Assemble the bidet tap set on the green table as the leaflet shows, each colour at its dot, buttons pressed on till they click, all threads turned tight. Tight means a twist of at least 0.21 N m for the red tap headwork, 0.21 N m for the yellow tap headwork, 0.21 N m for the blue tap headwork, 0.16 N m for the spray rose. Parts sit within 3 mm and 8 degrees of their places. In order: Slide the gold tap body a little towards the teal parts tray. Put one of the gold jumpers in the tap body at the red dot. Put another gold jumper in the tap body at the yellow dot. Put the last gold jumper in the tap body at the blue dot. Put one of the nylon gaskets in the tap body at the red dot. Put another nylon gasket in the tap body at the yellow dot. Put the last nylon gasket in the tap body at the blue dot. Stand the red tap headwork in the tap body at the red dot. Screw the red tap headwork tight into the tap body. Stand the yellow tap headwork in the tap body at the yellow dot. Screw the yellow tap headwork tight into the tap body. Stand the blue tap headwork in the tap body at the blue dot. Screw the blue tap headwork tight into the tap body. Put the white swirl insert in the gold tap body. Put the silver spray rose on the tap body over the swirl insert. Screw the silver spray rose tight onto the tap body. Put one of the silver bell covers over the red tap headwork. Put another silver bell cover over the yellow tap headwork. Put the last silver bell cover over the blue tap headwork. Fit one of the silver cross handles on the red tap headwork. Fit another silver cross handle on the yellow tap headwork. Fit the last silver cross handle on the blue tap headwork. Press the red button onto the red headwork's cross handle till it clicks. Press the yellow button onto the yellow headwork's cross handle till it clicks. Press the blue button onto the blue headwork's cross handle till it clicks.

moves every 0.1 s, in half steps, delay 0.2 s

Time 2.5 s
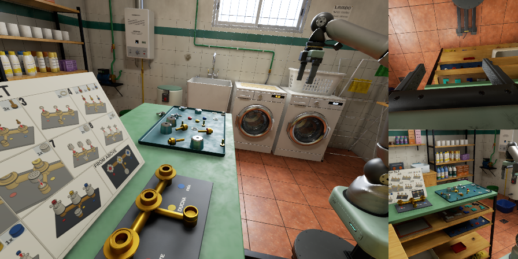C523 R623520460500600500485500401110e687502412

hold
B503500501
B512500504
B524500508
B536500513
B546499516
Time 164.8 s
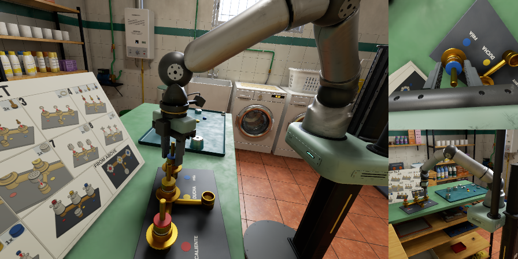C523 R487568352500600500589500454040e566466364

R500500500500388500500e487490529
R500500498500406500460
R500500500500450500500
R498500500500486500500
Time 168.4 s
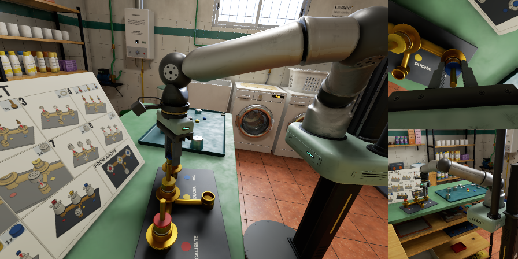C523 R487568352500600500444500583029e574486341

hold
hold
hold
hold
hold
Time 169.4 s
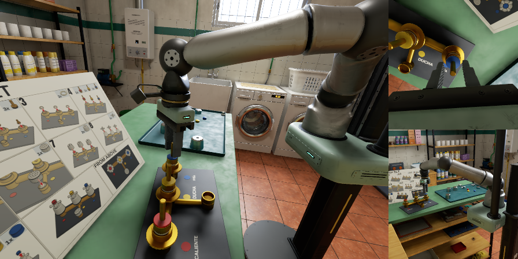C523 R488556353500600500442500582027e576480344

R538466599500462498500e519444525
R543494614500458498500
R544510618502458500500
R545516615502456500500
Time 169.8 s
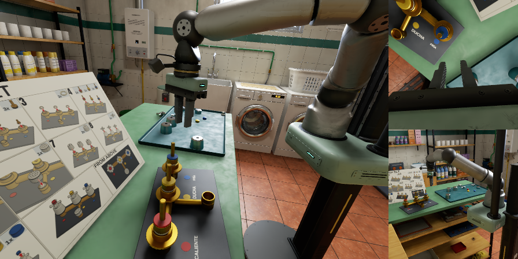C523 R493546369500600499425500566027e579471347

R545516615500454500500e496460544
R545516615500454500500
R545516615502454500500
R545516615502452500500
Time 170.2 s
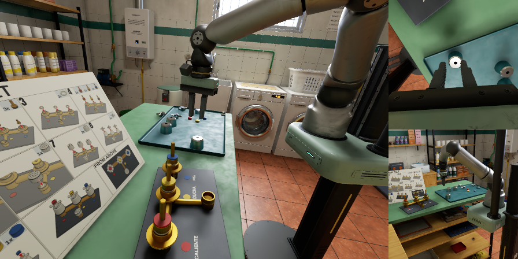C523 R503550395500600499407500537027e580460356

R545516615502450500500e482470565
R545516615500450498500e479474567
R545516615500450500500e478476574
R545518615502448500500
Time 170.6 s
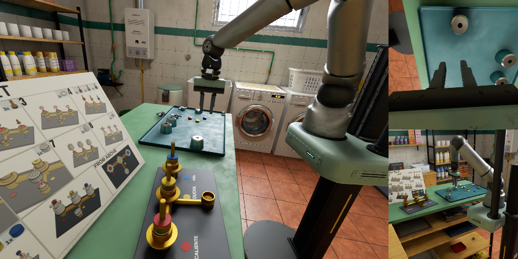C523 R515554424500600500400500496027e576450374

R545516615502448500500
R543516616500448500500
R543516616500450500500
R543516616500450500500e479500582
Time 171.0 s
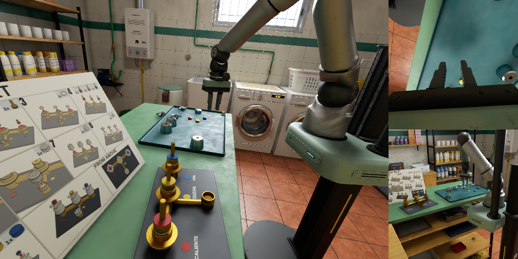C523 R523557446500600500407500462027e572447388

R545516615502452500500
R545516615502454500500
R545516615500454500500
R545516615500454500500
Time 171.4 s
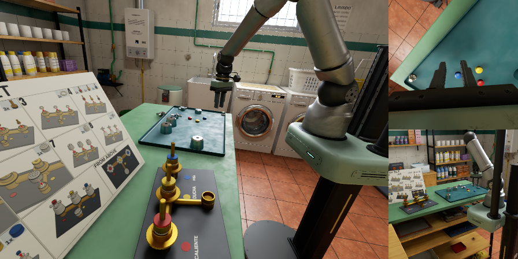C523 R534561475500600500431500428027e567447412

R542516610500456500500e493518587
R537516593500458500500e494520575
R529518574502458500500e500516563
R520522549502458502500e503512548
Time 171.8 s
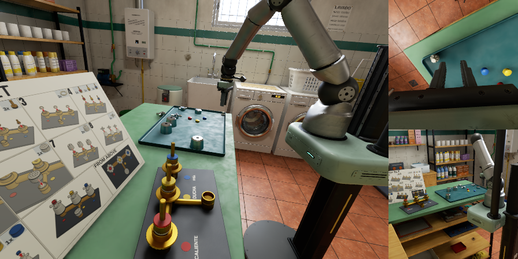C523 R543565499500600499459499409027e565450432

R510522529500462502500
R504514511500478500500
hold
hold
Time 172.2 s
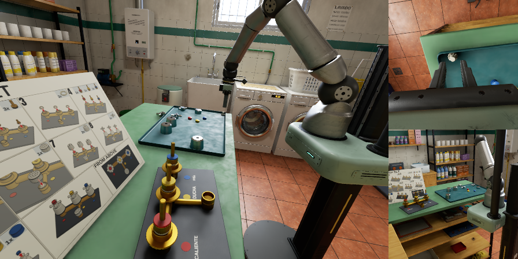C523 R546569506500600499484499401027e566453440

hold
R496528501500500500500
R494552501500498500500
R496546501
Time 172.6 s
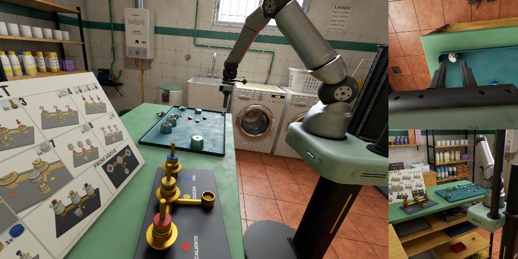C523 R546571506500600500484500401027e565454441

R500526500
R500514498
R500508500
R500504500
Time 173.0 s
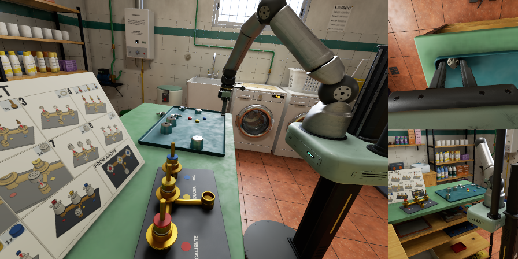C523 R545579506500600500485500401027e563457444

hold
hold
R500498500500500500473
hold
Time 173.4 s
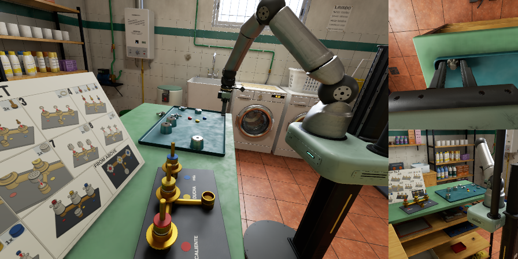C523 R545579506500600500485500401027e563458444

R500500500
hold
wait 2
R498474492
R496450478
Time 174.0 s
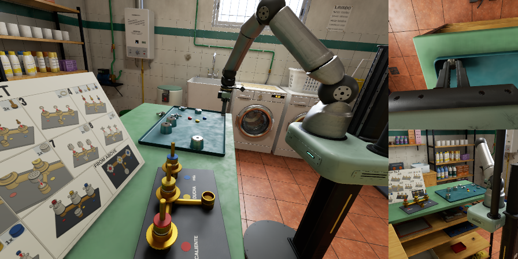C523 R545579506500600500485500401010e563458444

R488456437
R480478398e512464424
R476490378e510468416
R476494376e515472420
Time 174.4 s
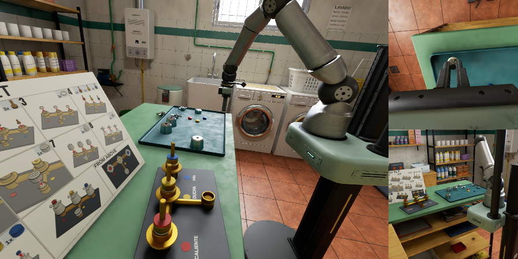C523 R543571497500600500485500401010e566450432

R476496378
R476496376
R475496374
R475496374
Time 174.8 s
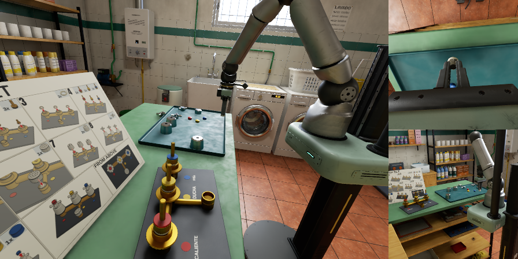C523 R539570473500600500485500401010e569445419

R476496376e523490428
R474494377
R476496376
R476496376
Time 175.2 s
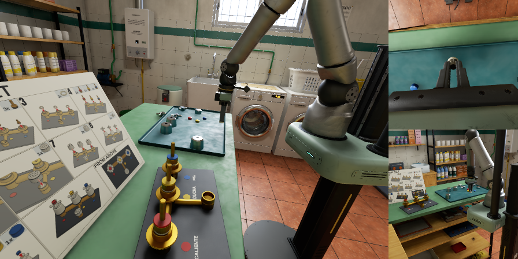C523 R533569445500600500485500401010e575441403

R474496377
R474496377e520508435
R476496376
R476496376
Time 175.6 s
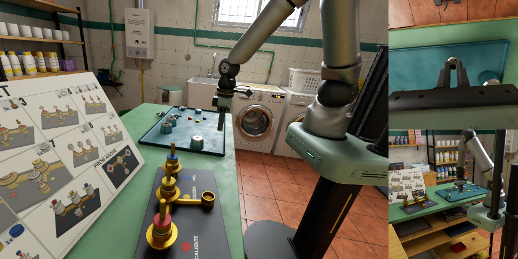C523 R527568414500600500485500401010e581442386

R476496376
R473496375
R476496376e515524440
R476496376
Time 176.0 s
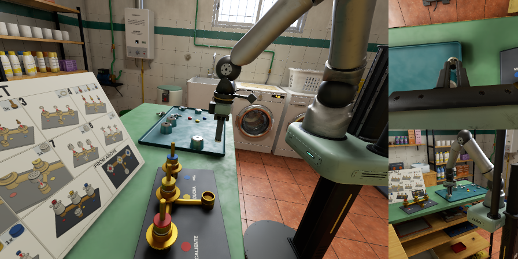C523 R522567386500600500485500401010e585445373

R475496374
R474496377
R476496376
R476496380e502542449
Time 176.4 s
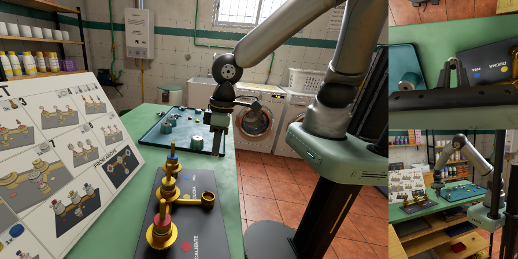C523 R516566359500600500485500401010e587452360

R480500398
R484506420
R487512445
R492518469
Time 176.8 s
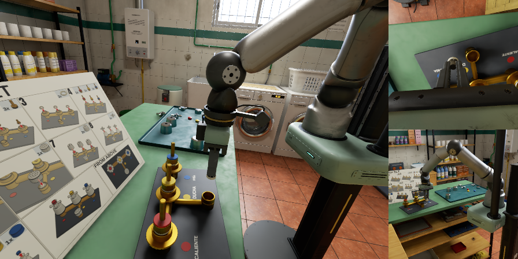C523 R512566334500600500485500401010e587461351

R497514486
hold
hold
hold
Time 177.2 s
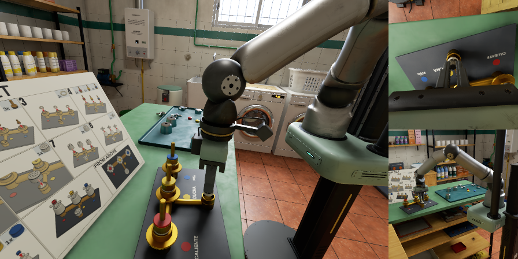C523 R511569328500600500485500401010e586464349

hold
R500504500
R500510500
R502512500
R502512500
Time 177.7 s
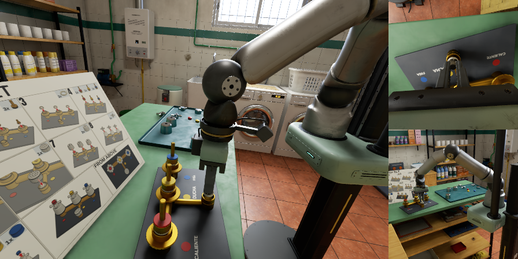C523 R511569328500600500485500401010e585464349

R500510500
R500512500
R500512500
R500508500
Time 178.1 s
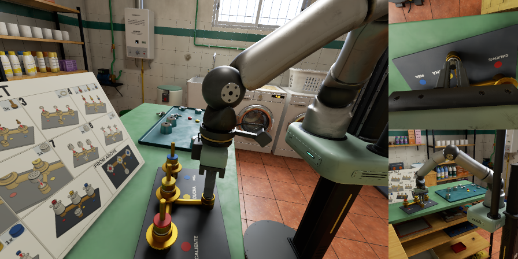C523 R511572328500600500485500401010e585465348

R500504500
hold
hold
R500500500500500500514
hold
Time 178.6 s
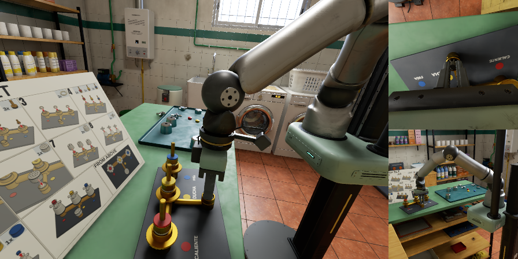C523 R511573328500600500485500401010e584466348

hold
hold
R500500500
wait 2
R499472506500500500528
R500446518
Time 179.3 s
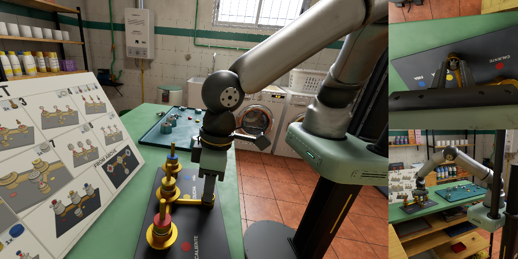C523 R511573328500600500485500401024e584465348

R499448557e514460528
R499468598e505458538
R499484618
R498496625
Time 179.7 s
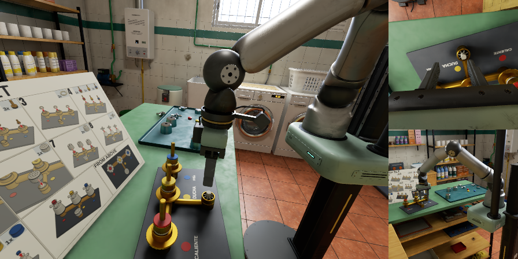C523 R511563340500600500485500401052e587457354

R498502625
R498502627
R500502626e480484545
R498502627
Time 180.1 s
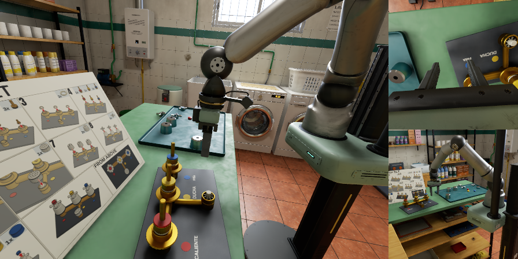C523 R510563368500600499485499401052e583450366

R498502623
R498502625
R498504625
R498502627e469500551
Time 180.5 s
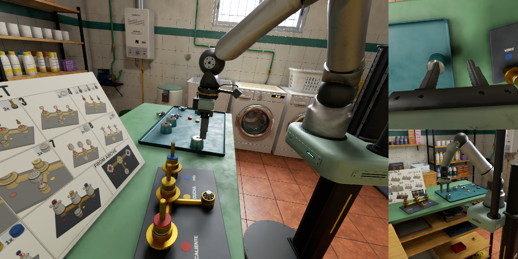C523 R510564392500600499485499401052e579448375

R500502626
R500502624
R498502625
R498502625
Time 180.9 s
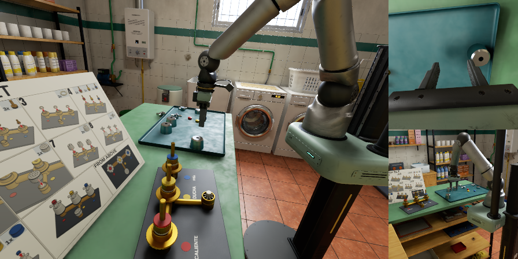C523 R509564424500600499485499401052e570448390

R498502625e465518558
R498504625
R498502625
R498502627
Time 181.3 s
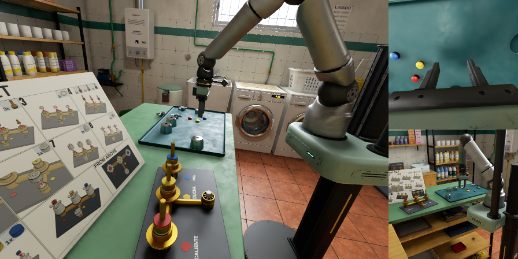C523 R509565448500600499485499401052e564450401

R498502623
R498502623e473536569
R498502627
R499504620
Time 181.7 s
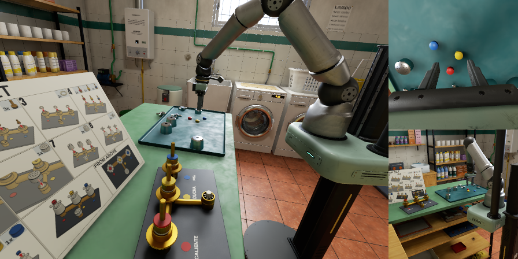C523 R508565476500600499485499401052e558455417

R500506604
R499510580
R498516553
R500520531
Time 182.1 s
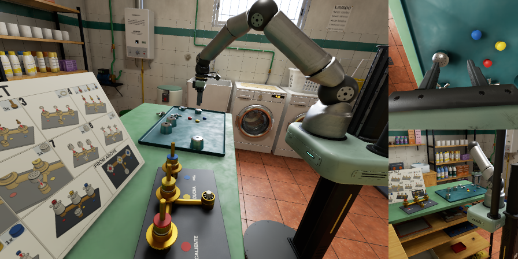C523 R508566501500600499485499401052e553464433

R501514514
hold
hold
hold
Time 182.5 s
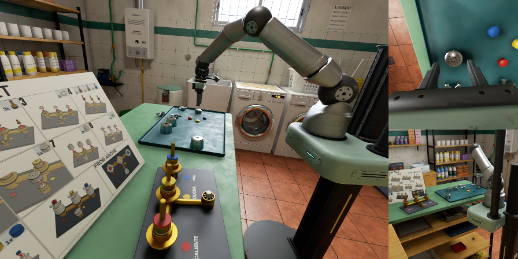C523 R508569507500600500485500401052e552469439

hold
R500516498
R500534498
R500542498e486522501
R500540500
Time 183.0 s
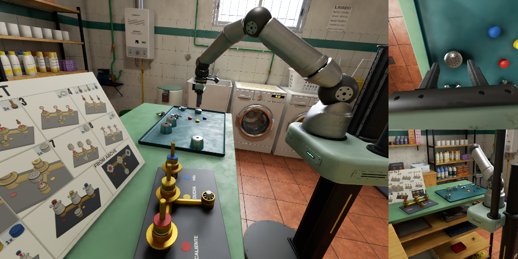C523 R508573506500600500485500401052e551470440

R500532500
R500522500
R500514500
R500510500
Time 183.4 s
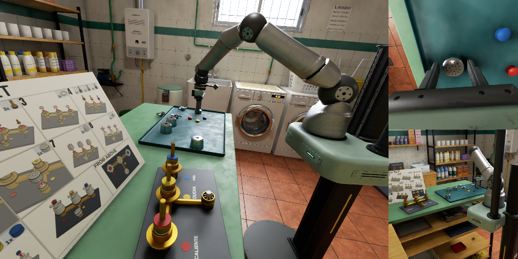C523 R508580506500600500485500401052e549474441

hold
hold
R500498500500500500460
R500500500500500500460
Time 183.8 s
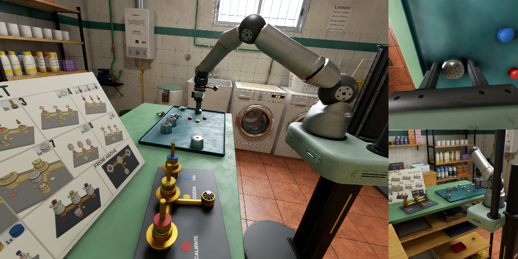C523 R508581506500600500485500401052e548475441

R500500500500500500460
R500500500500500500490
R500500500500500500490
R500500500500500500490
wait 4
R500474490500484500500
R500448471500466500500
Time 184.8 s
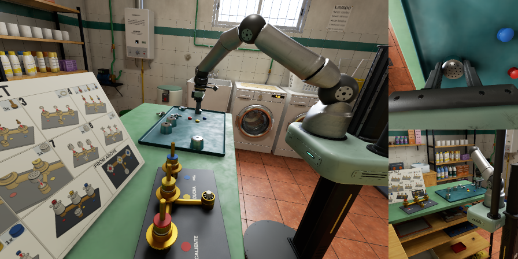C523 R508581506500600500485500401039e548475441

R501442435500460500500
R501456400500460500500
R501472382500458500500e525444428
R502486377500458498500
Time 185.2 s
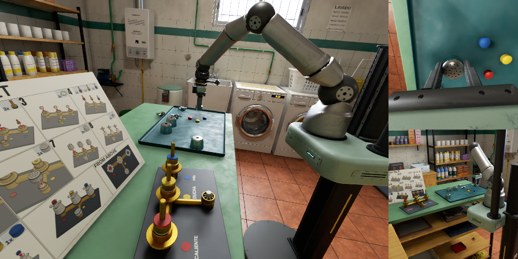C523 R508572496500600500509500400039e552466436

R500494376500456498500
R502496375500456500500
R502496375500456500500
R502494373500454500500
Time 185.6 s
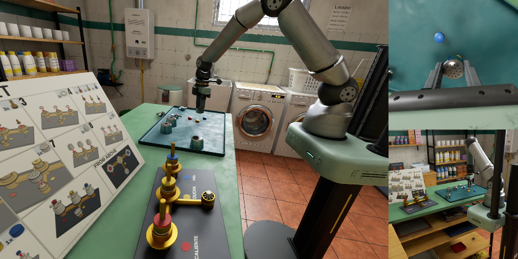C523 R508569469500600500541500409039e559455421

R502494373500452498500e528476446
R502494375500452498500e526480448
R500496374500450500500e526482454
R502496375498450500500e526486456
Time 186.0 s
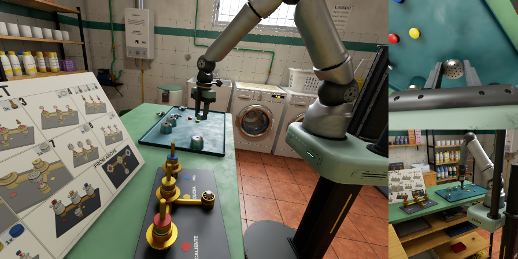C523 R509568441500600500571500429039e566448409

R502494375498452500500
R502496375500450500500
R502494373500450500500
R502496373500450500500
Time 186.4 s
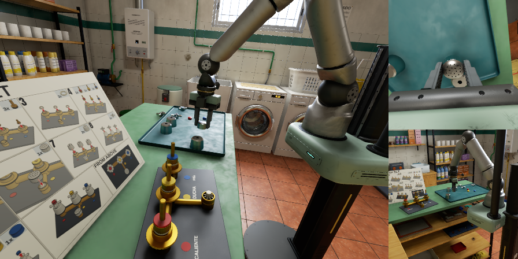C523 R510567409500600500594500466039e573444397

R502496375500450500500
R502496375498452498500
R500494376498454498500e506510456
R500496374500454500500
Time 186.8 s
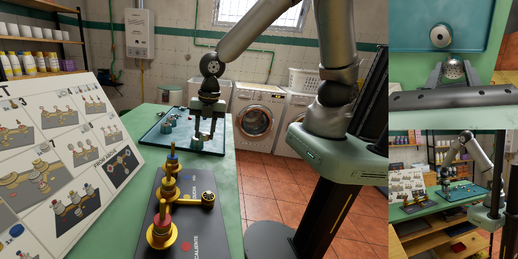C523 R510566381500600500600500504039e575444389

R502496373500454502500
R502496375500456500500
R502496375498456500500
R501500380498458500500
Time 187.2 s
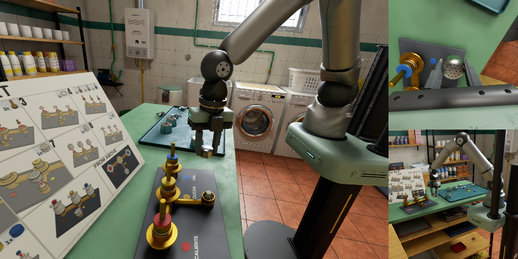C523 R511565353500600500593500538039e575448378

R501508400500460500500e491530457
R501520422500460500500
R501528451498460500500
R500528478498462500500
